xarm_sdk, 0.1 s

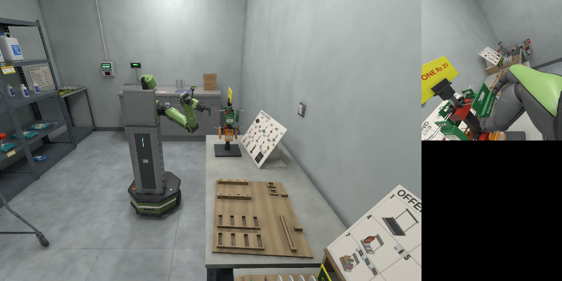R -347 -566 1169, -3 -92 -40, -99 -2 12, 33, tips 14 13 124, 15 78 125, 6 45 63, -10 43 56. Base. Camera -1774 -649 1579, 91 4 -42, 5 -100 1
arm.set_servo_cartesian([-346.5, -566.4, 1169.3, 163.7, -65.6, -74.1])
arm.set_gripper_position(296)
arm.move_thumb(14.5, 13.1, 123.9)
arm.move_index(14.6, 78.4, 125.1)
arm.move_middle(6.3, 44.6, 62.5)
arm.move_ring(-9.9, 43.3, 56.0)
base.move(0.0, 0.0, 0.0)

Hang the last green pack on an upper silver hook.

arm.set_servo_cartesian([-364.6, -584.0, 1149.5, 171.9, -63.2, -81.0])
arm.set_gripper_position(163)
arm.move_thumb(15.3, 31.2, 121.1)
arm.move_index(17.0, 60.7, 122.3)
arm.move_middle(6.2, 44.1, 62.8)
arm.move_ring(-9.9, 43.4, 56.0)
base.move(0.2, 0.0, 0.0)
